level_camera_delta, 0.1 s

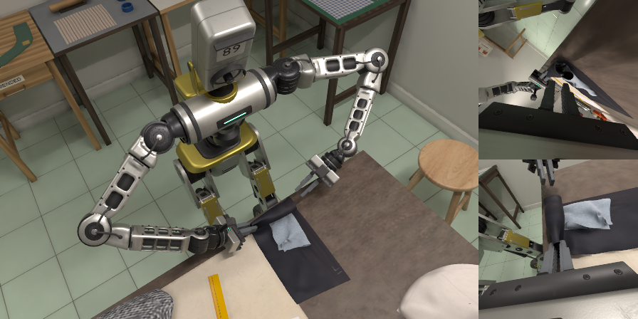R -49 1150 615, 74 50 45, 52 0 -85, 7. L 119 1105 717, -75 46 -48, 66 39 -65, 14. Base. Camera 1952, -6 79 61, 100 8 0

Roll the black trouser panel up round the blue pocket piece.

R500500500500500500499 L501499499460529473504 B500500500
